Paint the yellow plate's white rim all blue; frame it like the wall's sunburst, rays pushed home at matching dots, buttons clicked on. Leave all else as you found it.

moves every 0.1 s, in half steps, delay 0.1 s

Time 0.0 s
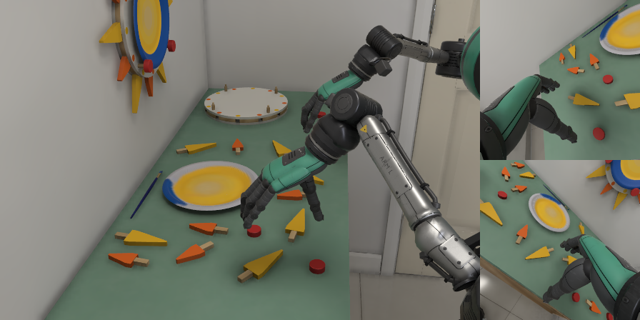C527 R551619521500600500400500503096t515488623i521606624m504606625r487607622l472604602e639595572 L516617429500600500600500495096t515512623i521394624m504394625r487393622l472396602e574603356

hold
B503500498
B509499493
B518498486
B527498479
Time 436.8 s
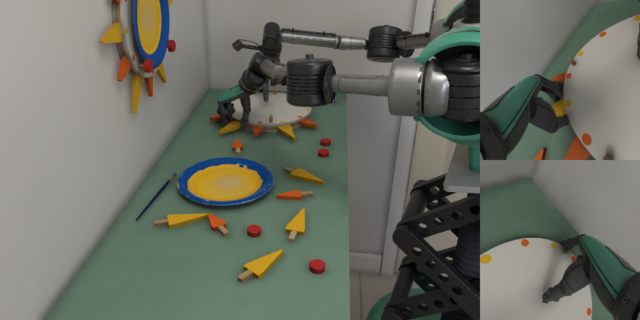C527 R516641639501598481496519598096t516488623i524608623m506606625r490540566l479539560e602594611 L493644594498600501583502444031t515479624i524433625m506432625r490457556l478458550e533582497

hold
hold
Ri500503498m501493501
Ri500503498
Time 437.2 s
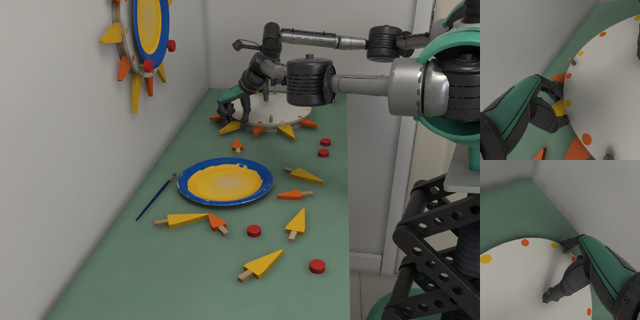C527 R516641639501598481496519598096t516488623i524608623m506606625r490540566l479539560e602594611 L493644594498600501583502444031t515479624i524433625m506432625r490457556l478458550e533582497

Ri500503498
Rm501493502
hold
hold
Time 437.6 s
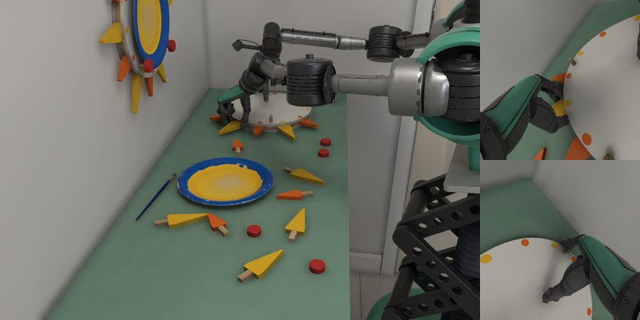C527 R516641639501598481496519598096t516488623i524608623m506606625r490540566l479539560e602594611 L493644594498600501583502444031t515479624i524433625m506432625r490457556l478458550e533582497

R498500505 L501500502t507477494i499509498m500507498
R498494514500498500500 L500500500499500498500t502495499i500502499m500502499
R499478516501500502500i500502499m501493501 L498498496t500501500i500499500m500499500
R499458512501500502500i500499500m501497500 L496494495t500502500i500499500m500499500
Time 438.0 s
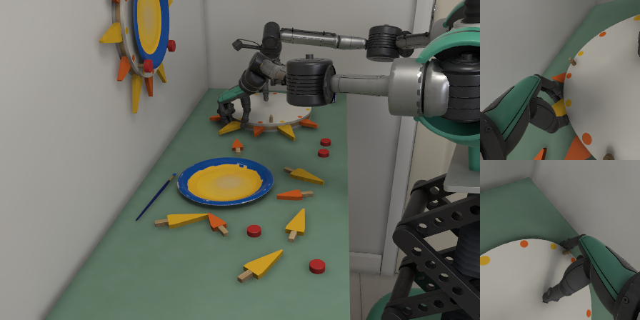C527 R516640641501598481495519598096t516488623i524607624m507603626r490540566l479539560e601593611 L493644594498600501583502444032t515479624i524432626m506432625r490457556l478458550e533582497

R495442504500494500500m500501499 L495484494t500502500i500498500m500498500e496484495
R490436494500486500500m499506499 L494472492t500502500i500498500m500498500
R484456486500474500500m499506499 L494458492500504500500t500505500i500493500m500493500r500501502l500501501
R480480483500464500500e503488505 L494450492500510500500t500501500i500496500m500496500r500504504l501503503
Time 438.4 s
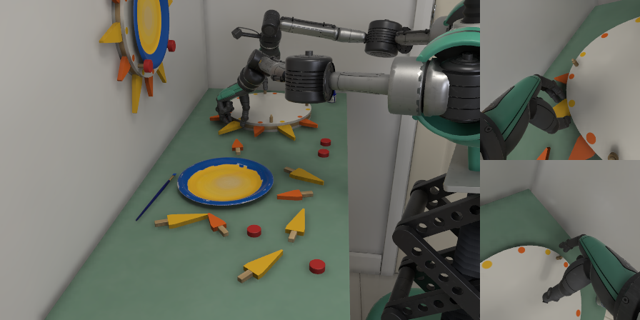C527 R515631642501598481491519598096t516488623i523603625m507602626r490540566l479539560e601589612 L492642593499600501583502444037t515482624i524430626m506430625r490457556l478458550e533579496

R477498480499460498500 L500450487500522500500t500505500i500492500m500492500r500501505l500502503
R477500480500458500500m500501500 L508460480500534500500t500502500r500503505l501502506
R477500476500458500500 L522474463500540500500r500500506
R477500476500458500500 L532486447500542500500l501500503
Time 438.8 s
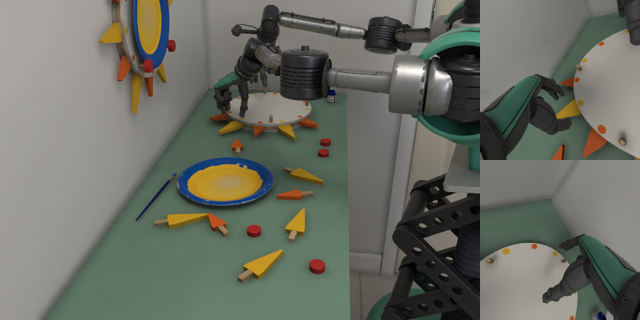C527 R511628638507598482466519592096t516488623i523602625m506606625r490540566l479539560e600588612 L492633590499600501574502433049t514486624i524422626m506422626r490459561l478460554e529576489

R475500477498458501500 L536494438499542498500l500500502
R476500478498458501500 L534498437499542498500r500500502l500500502e479498417
R476500478500460500500 L534502439499542498500e485498423
R476500478500460500500 L535502440499542498500
